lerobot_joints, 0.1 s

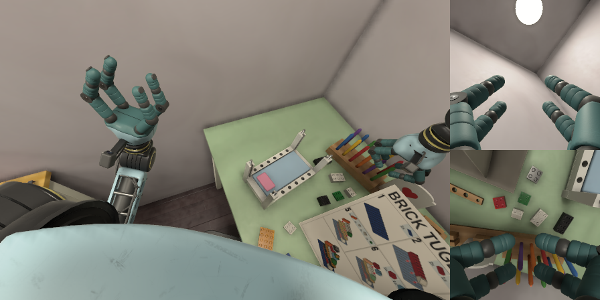R joints 60 77 -62 109 83 -90 -26, 429 -373 208, 0 0 -100, 57 82 0, 18, tips 19 -17 109, 19 18 109, -19 17 108, -19 -17 109. L joints -28 5 7 137 -9 64 98, 294 214 490, 14 -27 95, -2 -96 -27, 46, tips 19 31 131, 19 -32 131, -19 -31 131, -19 31 131. Torso joints 731. Base. Head 14 59. Camera 117 16 656, 50 13 -86, 25 -97 0
{"right_j1.pos": 59.6, "right_j2.pos": 77.3, "right_j3.pos": -61.7, "right_j4.pos": 108.5, "right_j5.pos": 83.4, "right_j6.pos": -90.4, "right_j7.pos": -25.6, "right_grip.pos": 16, "right_thumb_x.pos": 18.6, "right_thumb_y.pos": -17.0, "right_thumb_z.pos": 109.3, "right_index_x.pos": 18.6, "right_index_y.pos": 17.5, "right_index_z.pos": 109.4, "right_middle_x.pos": -18.6, "right_middle_y.pos": 17.2, "right_middle_z.pos": 108.5, "right_ring_x.pos": -18.6, "right_ring_y.pos": -17.4, "right_ring_z.pos": 108.8, "left_j1.pos": -28.1, "left_j2.pos": 5.2, "left_j3.pos": 7.2, "left_j4.pos": 136.9, "left_j5.pos": -9.3, "left_j6.pos": 64.0, "left_j7.pos": 98.3, "left_grip.pos": 41, "left_thumb_x.pos": 18.6, "left_thumb_y.pos": 30.9, "left_thumb_z.pos": 131.2, "left_index_x.pos": 18.6, "left_index_y.pos": -31.5, "left_index_z.pos": 130.5, "left_middle_x.pos": -18.6, "left_middle_y.pos": -31.5, "left_middle_z.pos": 130.5, "left_ring_x.pos": -18.6, "left_ring_y.pos": 30.9, "left_ring_z.pos": 131.5, "t1.pos": 730.6, "forward.pos": 0.0, "left.pos": 0.0, "turn_left.pos": 0.0, "pan.pos": 14.2, "tilt.pos": 59.1}

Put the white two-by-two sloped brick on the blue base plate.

{"right_j1.pos": 58.0, "right_j2.pos": 78.9, "right_j3.pos": -61.3, "right_j4.pos": 104.1, "right_j5.pos": 83.6, "right_j6.pos": -88.5, "right_j7.pos": -11.7, "right_grip.pos": 16, "right_thumb_x.pos": 18.6, "right_thumb_y.pos": -17.0, "right_thumb_z.pos": 109.4, "right_index_x.pos": 18.6, "right_index_y.pos": 17.4, "right_index_z.pos": 109.5, "right_middle_x.pos": -18.6, "right_middle_y.pos": 17.4, "right_middle_z.pos": 108.6, "right_ring_x.pos": -18.6, "right_ring_y.pos": -17.3, "right_ring_z.pos": 108.9, "left_j1.pos": -28.0, "left_j2.pos": 5.2, "left_j3.pos": 7.2, "left_j4.pos": 136.9, "left_j5.pos": -9.3, "left_j6.pos": 64.0, "left_j7.pos": 98.3, "left_grip.pos": 42, "left_thumb_x.pos": 18.6, "left_thumb_y.pos": 31.7, "left_thumb_z.pos": 130.5, "left_index_x.pos": 18.6, "left_index_y.pos": -31.8, "left_index_z.pos": 130.6, "left_middle_x.pos": -18.6, "left_middle_y.pos": -31.8, "left_middle_z.pos": 130.6, "left_ring_x.pos": -18.6, "left_ring_y.pos": 30.8, "left_ring_z.pos": 131.5, "t1.pos": 730.6, "forward.pos": 0.0, "left.pos": 0.0, "turn_left.pos": 0.0, "pan.pos": 14.2, "tilt.pos": 59.1}
